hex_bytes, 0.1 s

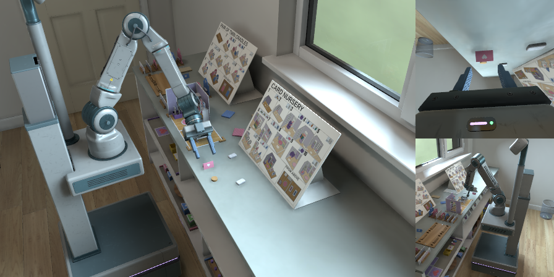R -58 936 1246, 29 60 -74, 92 2 38, 56. Base. Camera 1710, -3 57 82, 100 5 0

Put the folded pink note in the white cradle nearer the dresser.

7FA7FA80385483C84C7E9800800800
